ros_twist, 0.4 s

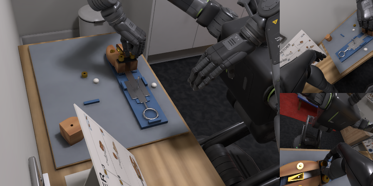R 439 -174 92, 0 0 -100, -86 50 0, 6, tips 14 31 124, 16 61 125, 7 44 71, -10 41 63, -21 40 56. L 310 106 208, 0 0 -100, -100 0 0, 96, tips 15 12 123, 21 -106 124, 4 -106 125, -13 -107 122, -28 -104 102. Camera 715 605 718, -27 -66 -70, -95 30 9

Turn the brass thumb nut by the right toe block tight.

right_twist: {linear: {x: 0.000, y: -0.001, z: -0.001}, angular: {x: -0.02, y: 0.01, z: -1.75}}
right_gripper: {position: 0.000}
right_thumb: {thumb_x: 0.000, thumb_y: 0.000, thumb_z: 0.000}
right_index: {index_x: 0.000, index_y: 0.000, index_z: 0.000}
right_middle: {middle_x: 0.000, middle_y: 0.000, middle_z: -0.007}
right_ring: {ring_x: 0.000, ring_y: 0.000, ring_z: -0.006}
right_little: {little_x: -0.001, little_y: -0.001, little_z: -0.006}
left_twist: {linear: {x: 0.000, y: -0.001, z: 0.000}, angular: {x: 0.00, y: 0.00, z: 0.00}}
left_gripper: {position: 0.096}
left_thumb: {thumb_x: 0.000, thumb_y: 0.000, thumb_z: 0.000}
left_index: {index_x: 0.000, index_y: 0.000, index_z: 0.000}
left_middle: {middle_x: 0.000, middle_y: 0.000, middle_z: 0.000}
left_ring: {ring_x: 0.000, ring_y: 0.000, ring_z: 0.000}
left_little: {little_x: 0.000, little_y: 0.000, little_z: 0.000}
